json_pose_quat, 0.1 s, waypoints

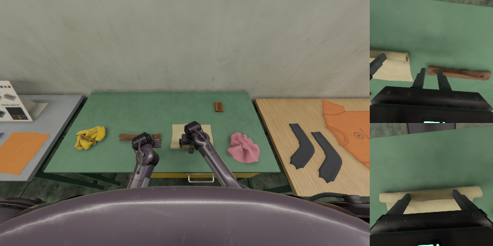R 434 -38 918, 0 0 -100, 0 100 0, 110. L 424 178 974, 37 0 -93, -1 100 0, 30. Base. Head 0 56. Camera 125 0 1643, 56 0 -83, 0 -100 0
{"right": {"position": [0.434, -0.038, 0.918], "rotation": [0.002, 0.000, 1.000, 0.000], "gripper": 0.110}, "left": {"position": [0.424, 0.178, 0.974], "rotation": [0.189, -0.003, 0.982, 0.001], "gripper": 0.030}, "base": [0.000, 0.000, 0.000], "head": [-0.002, 0.978]}

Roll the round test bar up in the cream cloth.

{"right": {"position": [0.448, -0.038, 0.918], "rotation": [0.005, -0.001, 1.000, -0.001]}, "left": {"rotation": [0.183, 0.000, 0.983, -0.001]}, "base": [0.001, 0.000, 0.000], "head": [-0.002, 0.973]}
